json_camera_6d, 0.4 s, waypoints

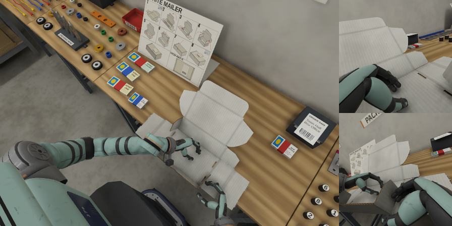R 127 282 739, -68 -32 66, 66 -66 36, 38, tips 12 13 104, 18 63 105, 3 66 105. L 104 171 819, 52 68 52, -71 68 -17, 24, tips 12 -20 105, 18 -57 105, 3 -57 105. Base. Camera 1678, -8 -47 -88
{"right": {"position": [0.127, 0.282, 0.739], "rotation": [-0.320, -0.680, -0.660, 0.659, -0.660, 0.360], "gripper": 0.038, "thumb": [0.012, 0.013, 0.104], "index": [0.018, 0.063, 0.105], "middle": [0.003, 0.066, 0.105]}, "left": {"position": [0.104, 0.171, 0.819], "rotation": [0.471, 0.277, -0.837, -0.711, 0.681, -0.175], "gripper": 0.024, "thumb": [0.012, -0.020, 0.105], "index": [0.018, -0.057, 0.105], "middle": [0.003, -0.057, 0.105]}, "base": [0.000, 0.000, 0.000]}

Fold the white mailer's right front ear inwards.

{"right": {"position": [0.111, 0.274, 0.745], "rotation": [-0.336, -0.627, -0.703, 0.640, -0.700, 0.318], "gripper": 0.039, "thumb": [0.013, 0.014, 0.104], "index": [0.018, 0.066, 0.105], "middle": [0.003, 0.065, 0.105]}, "left": {"position": [0.104, 0.177, 0.830], "rotation": [0.485, 0.269, -0.832, -0.714, 0.671, -0.199], "gripper": 0.024, "thumb": [0.013, -0.021, 0.105], "index": [0.018, -0.057, 0.105], "middle": [0.000, -0.060, 0.108]}, "base": [0.000, 0.000, 0.000]}
